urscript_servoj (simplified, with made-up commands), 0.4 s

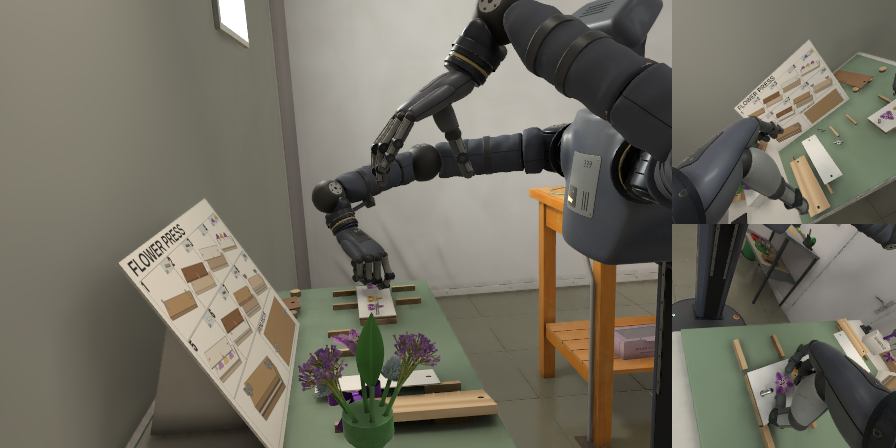R joints 87 21 -94 66 127 -83 -91, 534 -51 34, -1 0 -100, -66 75 0, 20, tips 17 21 106, 17 69 108, 6 43 67, -10 41 60, -22 40 54. L joints 114 68 -71 115 88 -98 46, 456 301 321, 0 0 -100, -100 0 0, 96, tips 15 12 123, 21 -106 124, 4 -106 125, -13 -107 122, -28 -104 102. Torso joints 642. Base. Camera 546 1054 423, 5 -98 -21, -100 -3 -8
right: servoj([1.5134, 0.3658, -1.6467, 1.1541, 2.2158, -1.4490, -1.5842])
right: rq_move(203)
right: set_thumb([0.017, 0.021, 0.106])
right: set_index([0.017, 0.069, 0.108])
right: set_middle([0.006, 0.043, 0.067])
right: set_ring([-0.010, 0.041, 0.060])
right: set_little([-0.022, 0.040, 0.054])
left: servoj([1.9827, 1.1867, -1.2367, 2.0116, 1.5405, -1.7131, 0.8087])
left: rq_move(0)
left: set_thumb([0.015, 0.012, 0.123])
left: set_index([0.021, -0.106, 0.124])
left: set_middle([0.004, -0.106, 0.125])
left: set_ring([-0.013, -0.107, 0.122])
left: set_little([-0.028, -0.104, 0.102])
set_torso([0.642])
set_base([0.000, 0.000, 0.0000])

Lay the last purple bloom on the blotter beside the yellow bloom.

right: servoj([1.5031, 0.3694, -1.6511, 1.1649, 2.1964, -1.4232, -1.5733])
right: rq_move(210)
right: set_thumb([0.017, 0.022, 0.106])
right: set_index([0.018, 0.067, 0.106])
right: set_ring([-0.011, 0.042, 0.060])
right: set_little([-0.021, 0.040, 0.054])
set_base([0.000, 0.000, 0.0001])
